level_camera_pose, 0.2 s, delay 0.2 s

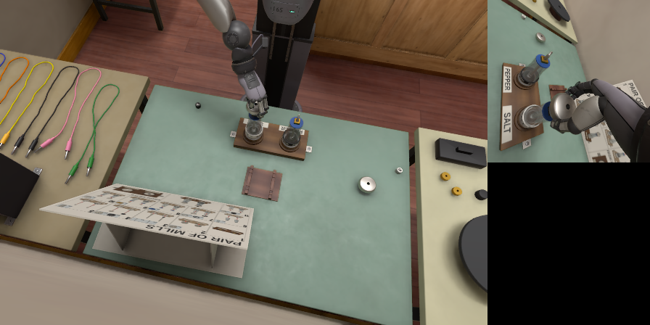R 46 700 496, -1 100 0, 47 0 -88, 49, tips 13 10 104, 20 71 105, 5 72 105, -8 31 50. Base. Camera 897, 1 91 41, 100 -2 0
R511675374499600500547500412049t500500500i500500500m500500500r500500500 B500500500

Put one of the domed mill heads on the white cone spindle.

R512678374499600500547500412034t501522496i499487499m500489498
